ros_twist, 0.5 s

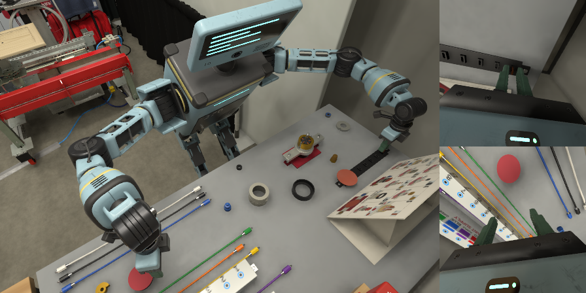R 537 -503 182, 0 0 -100, -90 44 0, 70. L 617 446 36, 0 0 -100, 1 100 0, 17. Base. Camera 818 -472 884, -54 34 -77, 57 82 -4

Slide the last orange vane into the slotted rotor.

right_twist: {linear: {x: 0.000, y: 0.000, z: 0.000}, angular: {x: 0.00, y: 0.00, z: 0.00}}
right_gripper: {position: 0.070}
left_twist: {linear: {x: 0.000, y: 0.000, z: -0.001}, angular: {x: 0.00, y: 0.00, z: 0.00}}
left_gripper: {position: 0.000}
cmd_vel: {linear: {x: 0.000, y: 0.000}, angular: {z: 0.000}}
